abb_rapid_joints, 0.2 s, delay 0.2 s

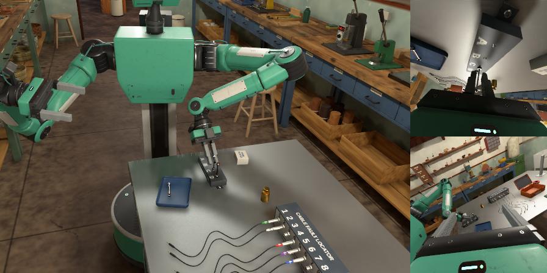R joints 61 28 -13 81 -69 87 -30, 673 -195 382, 7 98 -17, 97 -10 -20, 110. L joints 107 39 -129 138 -140 85 -51, 495 213 62, 64 22 -74, -33 94 -1, 14. Torso joints 607. Camera 1544 65 792, -85 10 -51, 9 100 4
T_ROB_R: MoveAbsJ [61.0,28.2,-13.1,81.1,-69.4,87.1,-30.4], vmax, fine, tool0;
T_ROB_R: g_MoveTo 110.0;
T_ROB_L: MoveAbsJ [107.0,39.1,-129.5,137.8,-140.3,84.8,-51.3], vmax, fine, tool0;
T_ROB_L: g_MoveTo 13.9;
Set_torso [607.4];

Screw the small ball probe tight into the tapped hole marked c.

T_ROB_R: MoveAbsJ [61.0,28.2,-13.1,81.0,-69.4,87.2,-30.5], vmax, fine, tool0;
T_ROB_L: MoveAbsJ [106.4,38.1,-126.9,135.8,-134.1,86.0,-49.1], vmax, fine, tool0;
